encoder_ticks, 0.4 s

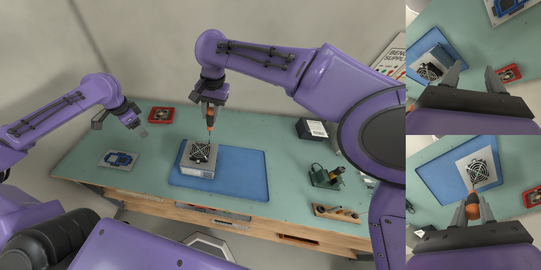R joints 136 -15 50 60 4 -97 86, 498 101 295, 1 0 -100, 10 100 0, 29. L joints 124 90 68 121 -49 -108 31, 429 368 213, 17 -11 -98, 57 82 0, 56. Torso joints 732. Base. Head 16 50. Camera 124 22 643, 62 18 -77, 28 -96 0
3593,1879,2612,2725,2095,949,3023,29,3463,3075,2820,3423,1491,824,2401,56,732,0,0,2048,2231,2616

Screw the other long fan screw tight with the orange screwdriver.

3594,1877,2610,2724,2097,949,3038,19,3462,3074,2819,3421,1491,825,2400,56,731,0,0,2048,2231,2616
